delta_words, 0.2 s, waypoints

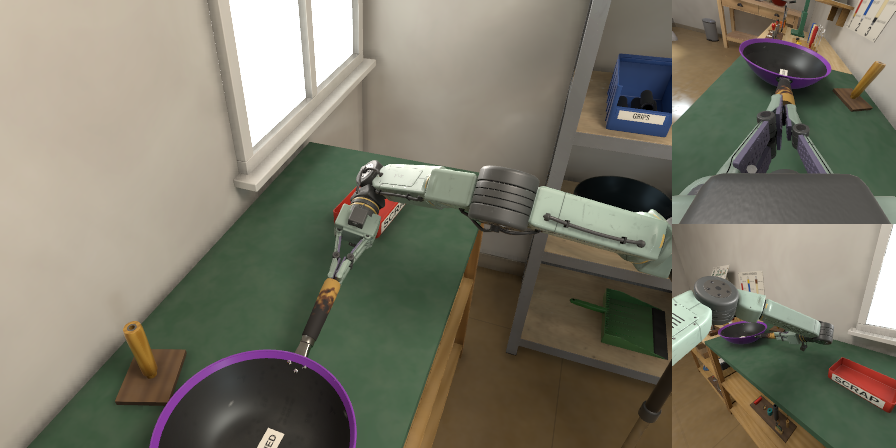R -29 717 754, -37 30 -88, -92 -20 33, 3. Base. Camera 845, -3 62 79, 100 4 0

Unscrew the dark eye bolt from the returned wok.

R right 0 tipaway 11 ccw 9 tipleft 26 close 3 B500500500
